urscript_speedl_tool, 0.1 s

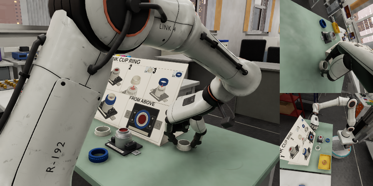R 148 346 679, 14 91 38, -94 1 34, 21, tips 21 37 176, 21 96 178, 9 63 93, -14 58 83, -31 58 75. Camera 371, 0 26 97, 100 -1 0

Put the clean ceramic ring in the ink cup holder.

speedl(in_tool([-0.063, 0.009, -0.153, 0.00, 0.00, 0.00]), a=5)
rq_move(243)
set_thumb([0.000, 0.000, 0.000])
set_index([0.000, 0.000, 0.000])
set_middle([0.000, 0.000, 0.000])
set_ring([0.000, 0.000, 0.000])
set_little([0.000, 0.000, 0.000])
